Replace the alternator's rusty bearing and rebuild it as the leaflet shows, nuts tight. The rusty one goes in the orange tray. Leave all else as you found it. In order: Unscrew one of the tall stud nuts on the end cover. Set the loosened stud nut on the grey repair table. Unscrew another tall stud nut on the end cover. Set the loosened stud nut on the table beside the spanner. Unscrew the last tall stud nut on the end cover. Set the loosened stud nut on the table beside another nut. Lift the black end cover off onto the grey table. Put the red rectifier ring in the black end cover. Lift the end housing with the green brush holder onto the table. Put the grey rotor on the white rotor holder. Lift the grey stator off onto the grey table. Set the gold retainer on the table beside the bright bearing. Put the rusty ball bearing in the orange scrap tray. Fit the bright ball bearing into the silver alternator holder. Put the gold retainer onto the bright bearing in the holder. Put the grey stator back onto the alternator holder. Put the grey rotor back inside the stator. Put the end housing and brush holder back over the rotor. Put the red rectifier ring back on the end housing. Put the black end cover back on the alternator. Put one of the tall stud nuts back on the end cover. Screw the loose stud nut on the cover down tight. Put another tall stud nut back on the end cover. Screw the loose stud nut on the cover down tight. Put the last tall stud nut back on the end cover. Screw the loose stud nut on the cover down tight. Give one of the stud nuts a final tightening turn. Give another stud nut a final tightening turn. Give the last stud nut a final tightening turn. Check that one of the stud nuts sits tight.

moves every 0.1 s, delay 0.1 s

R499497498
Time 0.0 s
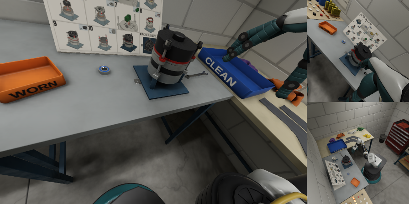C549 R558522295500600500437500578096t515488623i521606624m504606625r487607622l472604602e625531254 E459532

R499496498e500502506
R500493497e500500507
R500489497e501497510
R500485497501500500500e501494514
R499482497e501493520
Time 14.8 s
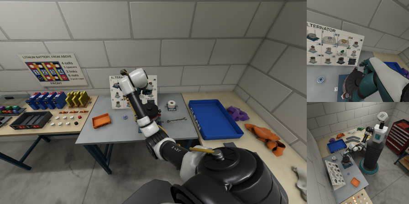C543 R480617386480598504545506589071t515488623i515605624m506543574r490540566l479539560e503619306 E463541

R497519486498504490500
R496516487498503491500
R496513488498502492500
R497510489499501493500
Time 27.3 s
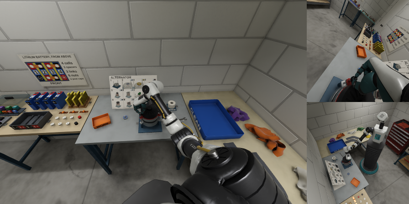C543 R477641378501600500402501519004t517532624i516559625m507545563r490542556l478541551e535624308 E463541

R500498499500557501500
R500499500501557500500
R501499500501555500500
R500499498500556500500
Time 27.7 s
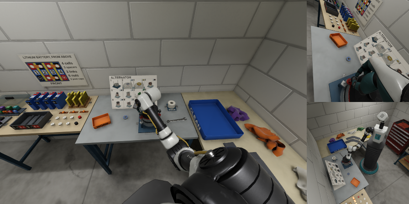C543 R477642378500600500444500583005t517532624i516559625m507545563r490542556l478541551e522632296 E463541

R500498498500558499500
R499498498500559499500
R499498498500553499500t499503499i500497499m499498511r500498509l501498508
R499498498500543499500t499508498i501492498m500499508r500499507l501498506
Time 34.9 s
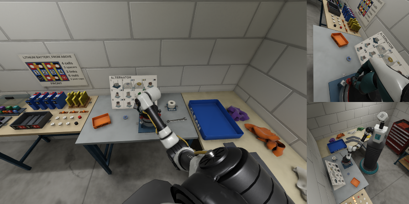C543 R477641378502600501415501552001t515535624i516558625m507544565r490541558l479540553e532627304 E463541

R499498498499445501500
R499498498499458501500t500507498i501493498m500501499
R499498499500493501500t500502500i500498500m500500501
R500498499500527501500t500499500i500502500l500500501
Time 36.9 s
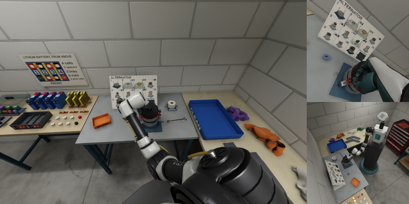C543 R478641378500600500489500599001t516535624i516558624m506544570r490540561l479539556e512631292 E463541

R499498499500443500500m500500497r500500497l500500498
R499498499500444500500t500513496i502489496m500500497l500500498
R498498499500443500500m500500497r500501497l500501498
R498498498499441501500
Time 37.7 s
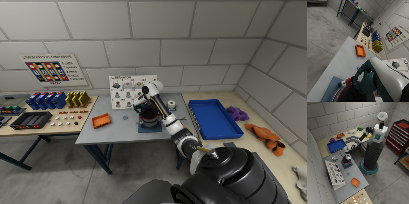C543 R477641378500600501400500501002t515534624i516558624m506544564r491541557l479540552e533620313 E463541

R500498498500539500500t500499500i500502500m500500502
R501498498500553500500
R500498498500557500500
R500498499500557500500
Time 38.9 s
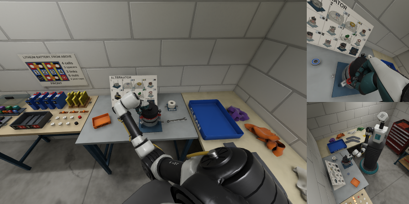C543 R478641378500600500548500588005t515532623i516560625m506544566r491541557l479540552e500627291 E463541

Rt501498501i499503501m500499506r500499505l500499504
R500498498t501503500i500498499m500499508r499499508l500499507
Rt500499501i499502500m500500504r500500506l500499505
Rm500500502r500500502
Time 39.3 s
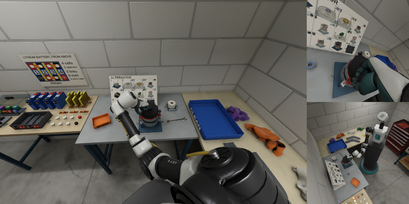C543 R478641378500600500551500586004t515533624i516560624m506543572r490540564l478539558e499626292 E463541

Ri499503501m500500502r500500502l501500502
Rt500504500i500498501
hold
Rt500505500i500495500
R500498499500499500500t500499500i501494500
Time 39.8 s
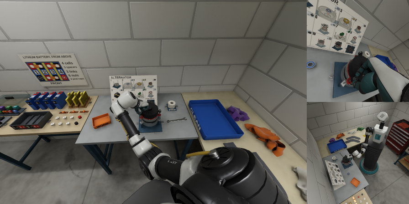C543 R478641378500600500551500586003t515534624i516560626m506543574r490540566l479539560e499626292 E463541

R500499499500495500500t500501499i500498499
R500499499500487500500t500507498i501493498m500500499r500500499l500500499
R500499498500474500500t501514496i502489496m500500497r500500497l500500497
R500498499500458500500t501516495i502486495
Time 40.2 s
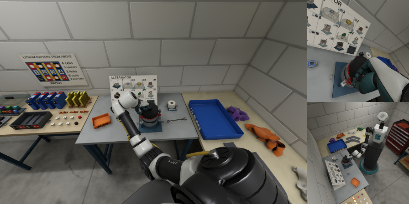C543 R478641378500600500540500592002t515534624i516558626m507543573r490540565l479539559e502628291 E463541

R500498499500447500500m500500497r500500497l501500497
R500498499501443500500m500500497r500500497l501501498
R499498499501443501500m500500497l501501498
R499498499500443501500m500500497r500500497l500500498
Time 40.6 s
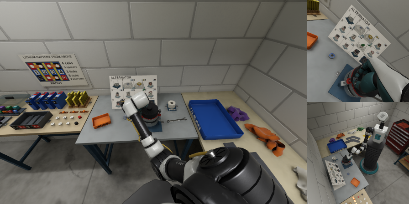C543 R477641378501600500470500595001t515535624i516558626m507543569r490540561l479540556e519632295 E463541

R499498499499443500500
R499498499500442500500m500500497r500501497l500500498
R499498499500442500500
R499498498499444501500m500500497l500501498
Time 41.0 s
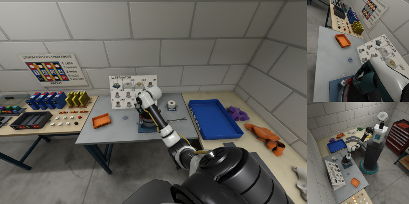C543 R477641378501600501411501545001t515535624i516558626m507544566r490540558l479540553e534625308 E463541

R499498498499456501500t501510497i502490497
R499498499499490501500t500503499i500497499m500500501l500500501
R499498499500525500500t500499500i500501500r500500501
R500498498500548500500t500497500i499504500
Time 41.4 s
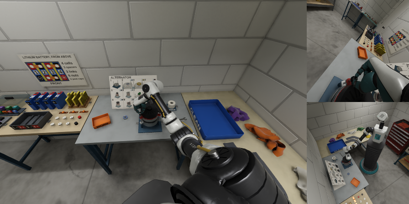C543 R477641378500600500400500509002t515534624i516558626m507543565r490541558l478540553e535622311 E463541

R501498498500556500500
R500498499500557501500t501498500
R500499500501556500500t501500500
R500499499501557500500i500501500m500500501r500499501
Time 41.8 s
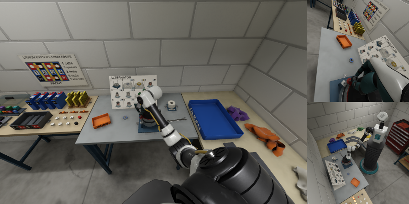C543 R477641378499600500433500574006t515531624i515562626m507544566r490541559l478540553e525631298 E463541

R500498499500558499500m500500502r500499504l501499502
R500498499500558499500l501498503
R500498498500559499500t499503500i500496500m499500507r499500506l500499506
R500498498501551499500t500505500i501494500
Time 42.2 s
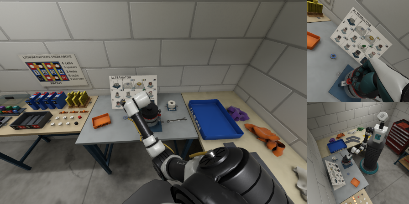C543 R478641378499600500506500600006t516532624i515562626m507544568r491540562l479539556e506630291 E463541

R499497498501539499500i501494500
R500498499500515499500t500502499i500497499
R500498499500492499500t501507498i501492497m500500499r500501499l501500499
R500499499500468499500t501512496i502487495m500500497r500500497l501500497
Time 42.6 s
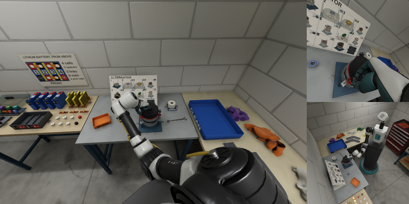C543 R478641378500600500544500590003t515533624i516559626m506544574r490540566l478539560e501628291 E463541

R500498499500452500500t501515495i502487495
R500498499500444500500t501515495i502486495m500500497r500500497l501500497
R499498499500442500500m500500497r500500497l501501497
R499498499500443500500m500500497
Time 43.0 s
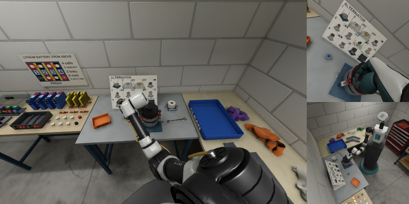C543 R477641378500600500481500598001t515535624i516557625m506544571r490540562l479539556e516632293 E463541

R499497499500444500500m500500497r500501497l500500498
R499498498500443500500m500500497r500501497l500500498
R499498498500442501500
R499498498499443501500m500500497r500501498l500501498
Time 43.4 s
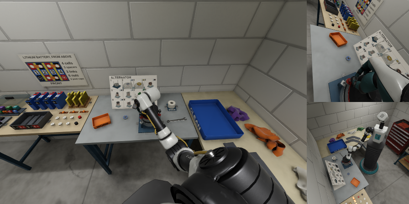C543 R477641378501600501417501555001t515535624i516557625m506544567r490541559l479540553e533626305 E463541

R499497499499446501500
Rt501507498i501493498m500500499
R500498499500504501500t501500500i500499500m500500502r500499501l500499501
R500498498500536500500t500498500i500502500m500500502
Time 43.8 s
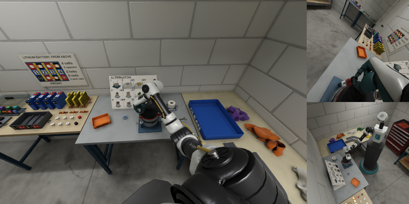C543 R477641378500600500400500502002t516534624i516557626m506544565r490541557l478540552e534621312 E463541

R500498498500552500500t499497500i499504500
R500498498500557500500
R500498499501557500500i500502500
R500499499501557500500t500501500
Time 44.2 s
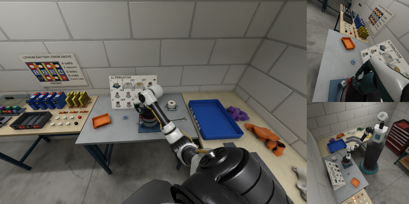C543 R477641378500600500425500566007t515531624i515561626m506544567r490540558l478539553e528630300 E463541

R500499499501556500500t500501500i500501500m500500501r500500501l501500501
R500499499500557499500m500500502r500500502l501499502
R500498498500559499500m500501503r500501504l501499503
R500498498500557499500t500505500i500494500m500499506r500500507l500500506
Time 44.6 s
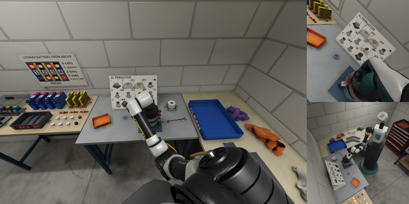C543 R477641378499600500494500600007t515531624i516562626m506544568r490540560l479539555e508631291 E463541

R499498498500546499500
R499498499500530499500t500503500i501494500
R500499499500506499500t501504498i501495498
R500499499500482499500t502510497i502490496m500500498r500500498l500500498
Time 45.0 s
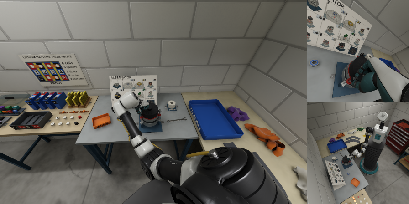C543 R478641378500600500547500588003t514533625i516559627m506543574r490540566l478539560e500627291 E463541

R500499498500460499500m500500497r500500497l501500497
R500498499500448500500t501507498i501494498m500500497
R500498499500442500500t501507498m500500497r500500497l501501497
R499498499500442500500t500509497i501492497m500500497r500500497
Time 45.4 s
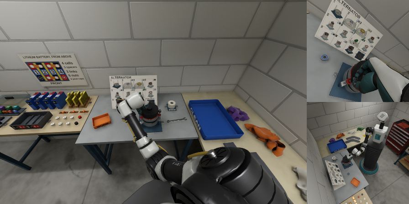C543 R478641378500600500493500600002t515534624i516558626m506543571r490540563l479539557e513631292 E463541

R499498499500444500500t500510497i501490497m500500497r500500497l500500498
R499498498500445500500t501512496i502488496m500500497r500500497l500500498
R499498498500443500500t501514495i502487495m500500497l500500498
R499498498499441501500i502486495m500500497r500501497l500501498
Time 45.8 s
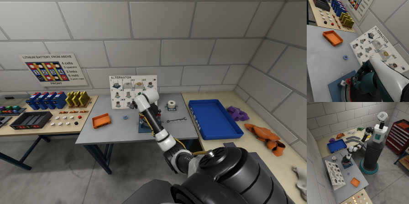C543 R477641378501600501424501566001t515535624i516558626m506544567r490540560l479540554e531628303 E463541

R499498499499444501500m500500497l500501498
R499497499499451501500t501511497i502489496
R499497498500482501500t501504499i501496499m500500501r500500501l500499500
R500498499500518501500t500499500i500501500l500499501
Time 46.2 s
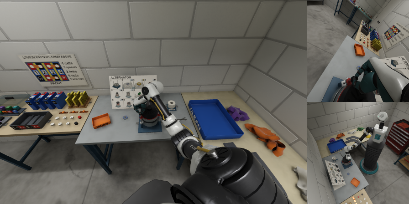C543 R477641378501600500400501500002t515534624i516557625m506544564r491541557l478541552e533620313 E463541

R500498498500544500500t500498500i499504500r500499501
R500498498500555500500t500498500
R500498499500558500500
R500498499500557500500
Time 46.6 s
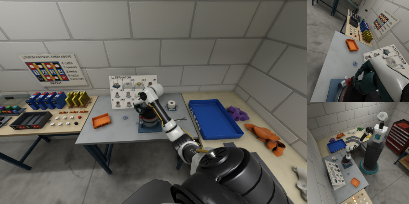C543 R477641378500600500417500556006t515532624i515561625m507544566r491540559l478540553e530629302 E463541

R500499499501557500500t500501500
R500499499501557500500t501500500i500501500m500499503r500500503l500500503
R500499498500558499500t500499500m500500505r500500504
R500498498499560499500t500499500m500500505r500499503
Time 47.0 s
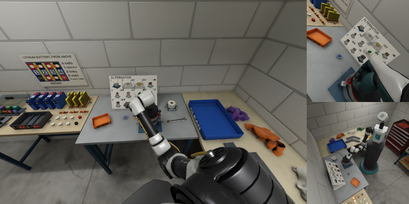C543 R477641378499600500482499598006t515532624i515562625m507543568r491540560l478540555e511631291 E463541

R499498498500553499500i500501500m500500505r500500502l500500502
R499498499501542499500m500500502r500500502
R500498499500526499500m500500502r499501503l501499503
R500498498500512499500
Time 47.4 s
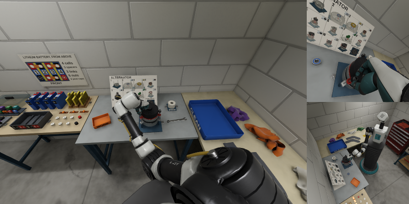C543 R478641378499600501547500588007t515531624i516563625m507543573r491540564l478540557e500627292 E463541

Rl501500502
Rr500500501
hold
Rt500504500i500495500m500500501
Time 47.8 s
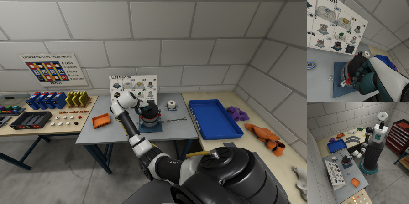C543 R478641378500600501552499586007t515531624i516563625m507543574r490540566l479539559e499626292 E463541

hold
R500498499500499500500t500504500i500495500
R500498499500498500500t500499500
R500498499500496500500t500505498i501494498m500500499r500500499
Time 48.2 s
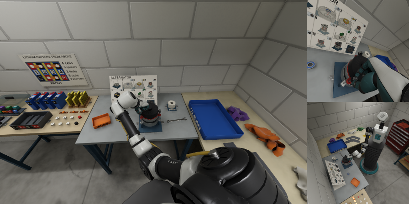C543 R478641378500600500551500586003t515533625i516559626m507543574r490540566l479539559e499626292 E463541

R500499499500489500500t501511496i502489496m500500497r500500497l500500497
R500499499500478500500t501515495i502486494
R500498499500461500500i502487495m500500497r500500497
R499498499500448500500m500500497r500500497l501501498
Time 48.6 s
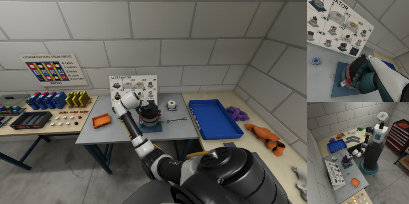C543 R478641378500600500523500597001t515534624i516557625m507543571r490540563l479539557e504629290 E463541

R499498499500443500500m500500497l501501498
R499498499500443500500t502514496m500500497r500500497l501501498
R499498499500443500500m500500497r500500497l500500498
R499498498500443501500
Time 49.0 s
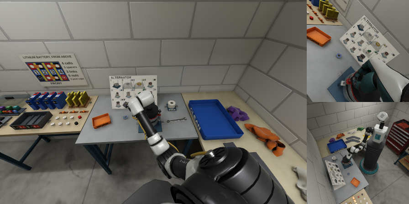C543 R477641378501600500446501584001t515534624i516557625m507544568r490540560l479540554e523631297 E463541

R499498498500442501500m500500497r500501497l500500498
R499498498499441501500
R499498498499444500500m500500497l500501498
R499498498499452501500t501511497i502490497r500501499
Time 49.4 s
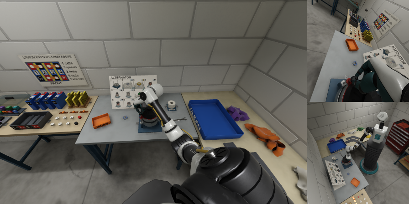C543 R477641378501600501402501521001t515535624i516558625m507544565r490541557l479541552e534623310 E463541

R499498498500482501500t501504499i501496499m500501500r500500501l500500501
R500498498500518501500t500499500i500501500m500500502
R500498498500545500500t500497500i499503500
R500498498500556500500
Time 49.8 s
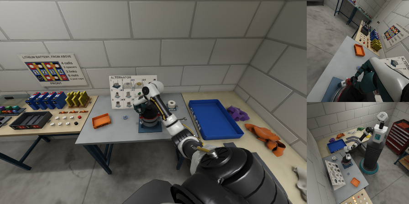C543 R477641377500600500404500530004t515533624i516560625m507544565r490541558l478541553e535624308 E463541

R500498499500558500500
R500499500501556500500
R500499500501555500500t500501500
R500499499500557500500i500501500m500500501r500500501l500499501
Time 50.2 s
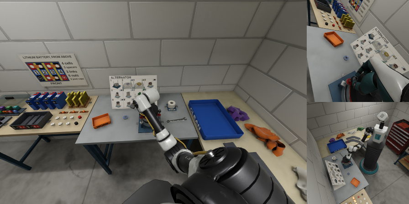C543 R477641378499600500453500588006t515531624i515561625m507544566r490541558l478541553e522631296 E463541

R500498498500559499500t500499500m499501503r500500502l500500502
R500498498500559498500t500501500i500499500m499499506r500499506l501499506
R500497498501553499500t500505500i500495500m499500507r500500507l501499506
R500498499501541499500t500505500
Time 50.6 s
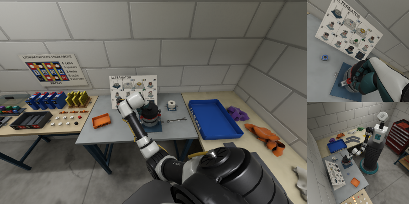C543 R478641378499600500530500595004t515533624i515560626m506543571r490540564l479539558e503629290 E463541

R500498499t499500500
R500498499500497499500t501505498i501495498
R500498499500472499500t502511496i502491496m500500497r500500497l500500498
R500498499500453500500t502516495i502487495
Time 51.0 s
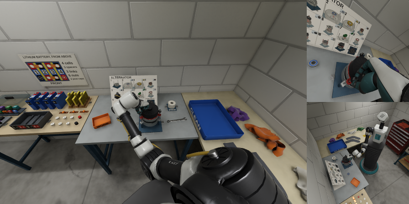C543 R478641378500600500533500595002t515533624i516558625m506544573r490541565l479539559e503628290 E463541

R499498499500444500500l501500497
R499497499500442500500i502488496m500500497r500500497l501501497
R499497499500443500500t501513496
R498497499500444500500m500500497r499500497l500500498
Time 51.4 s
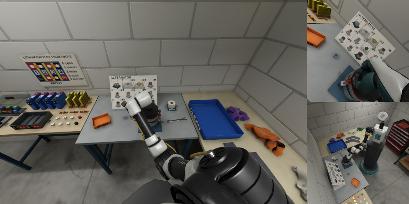C543 R477641378501600500457500590001t515535624i516558625m506544569r491540561l479540556e520631295 E463541

R498498499500444500500m500500497r499500497l500500498
R498498498500442501500
R499498498499442501500m500500497r500501497l500501498
R499497498499445501500
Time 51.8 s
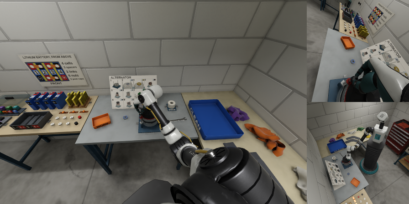C543 R477641378501600501405501532001t515535624i516558625m506544566r490541558l479540553e534624308 E463541

R499497498499461501500t501508498i501492498r500500499l500500499
R499497498500497501500t500501500i500499500m500500501r500499501l500499501
R500498498500530500500t500498500i500502500m500500502
R501498498500550500500t500498500i500504500
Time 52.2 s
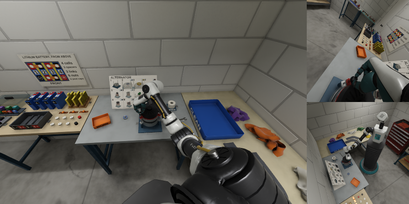C543 R477641377501600500402501519003t514533625i516558626m506544566r490540558l478540553e535622310 E463541

R501498499500557500500
R500498499501558500500
R499499499501557500500
R500499499501557500500r500500501
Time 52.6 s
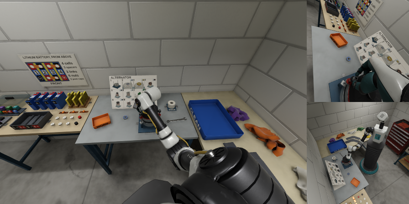C543 R477641378500600500444500583006t514532624i516561626m506544567r490540558l478540554e524631297 E463541

R500499499500557500500i499501500m500500502r500500503l501500502
R500499499500558499500m500501503r500500504
R500499498500558499500t501506500i500495500m500499507r500500506l501499506
R499498498500549499500
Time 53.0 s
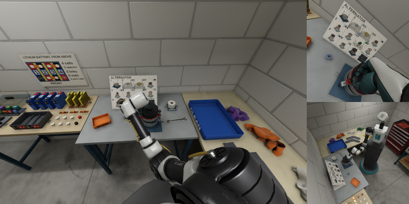C543 R478641378499600500520500598006t514532625i516562626m506544571r490540563l479539557e505630290 E463541

R499497498500535499500t500501500i500494500l500500503
R500498499500510499500t501504499i501496499
R500498499500487499500t501509497i501492497m500500498r500501499l500501499
R500499499500464499500t501510497i501492497m500500497r500500497l501500497
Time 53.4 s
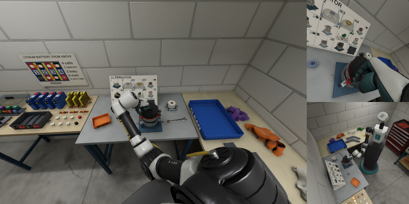C543 R478641378500600500539500592002t515534625i516558626m506543574r490540565l479539559e502628291 E463541

R500498499500449499500t501508498i501494498m500500497
R500498499500442500500m500500497r500500497l501500497
R499498499500442500500t500510497i501492497m500500497r500500497l500500498
R499498499500444500500t500511496i502490496m500500497l500500498
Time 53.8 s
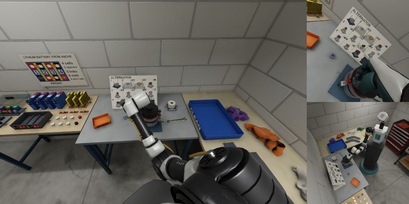C543 R477641378501600500468500595001t516534625i516558626m506544570r490540561l479539556e517632294 E463541

R499498499500444500500t500513496i502488496m500500497r500500497l500500498
R499498499500443500500t500514495i502487495m500500497l500501498
R498497499500441501500t501515495i502486495m500500497r500501497l500501498
R499497498499444501500m500500497l500501498
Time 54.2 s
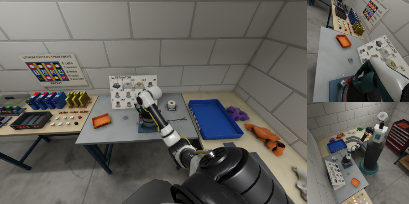C543 R477641378501600501410501543001t515535624i516558625m506544566r490540558l479540553e533626306 E463541

R499497499499447501500t501513496i502488496
R499497499499475501500t501506498i501494498m500500499r500500501
R499497499500512501500t500499500i500501500m500500502l500500501
R500498498500541500500t500498500i500503500
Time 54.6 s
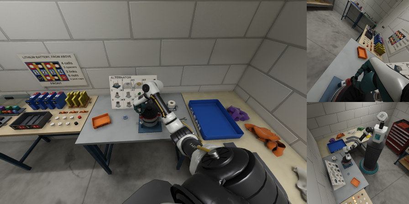C543 R477641378500600500401500510002t515533624i516558625m506544565r491540558l478541552e535621312 E463541

R501498498500554500500t500497500i499504500
R500498499500557500500
R500498499501557500500t500499500
R500499499501557500500
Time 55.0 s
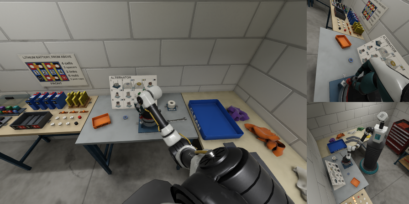C543 R477641378500600500435500576007t515531624i515562625m506544567r491541559l478541553e527630300 E463541

R500499499500557500500m500499503r500500502l501498503
R500499499500558499500i500501500m500499505l500499504
R500499498500559499500m500500505r499501504
R500498497500555499500t501500500m500500504r499500504l500500503
